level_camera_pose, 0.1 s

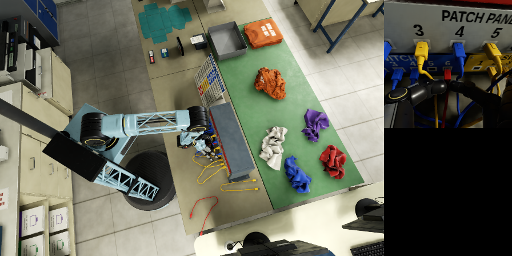R 80 1618 502, 79 61 11, 16 -4 -99, 4, tips 0 -15 157, 30 123 159, 0 12 160, -30 124 158. Camera 1659, -5 93 37, 100 5 0
R520904375579561511516496401004t500500500i500500500m500500500r500500500

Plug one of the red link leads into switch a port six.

R523905376579560511516496401006t500500502i500506494m500503501r500502499
